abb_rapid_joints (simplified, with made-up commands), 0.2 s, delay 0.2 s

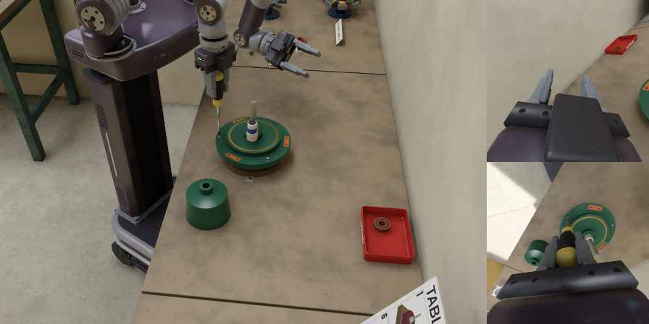R joints -22 1 38 115 -1 26 34, 324 -86 221, 1 0 -100, 19 98 0, 30. L joints -3 25 73 101 1 -105 -40, 450 173 214, 100 -4 -7, -7 -76 -65, 56. Torso joints 787. Base. Camera 1014 -917 944, -44 60 -67, 81 59 -1
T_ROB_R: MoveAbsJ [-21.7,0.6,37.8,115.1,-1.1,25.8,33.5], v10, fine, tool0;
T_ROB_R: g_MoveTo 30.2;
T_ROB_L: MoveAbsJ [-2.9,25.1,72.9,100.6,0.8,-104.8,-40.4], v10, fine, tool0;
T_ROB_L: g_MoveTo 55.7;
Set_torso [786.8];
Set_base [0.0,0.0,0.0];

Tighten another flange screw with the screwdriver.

T_ROB_R: MoveAbsJ [-21.0,0.8,37.3,115.3,0.8,25.8,-22.8], v20, fine, tool0;
T_ROB_R: g_MoveTo 20.6;
Set_base [-0.1,0.0,0.0];
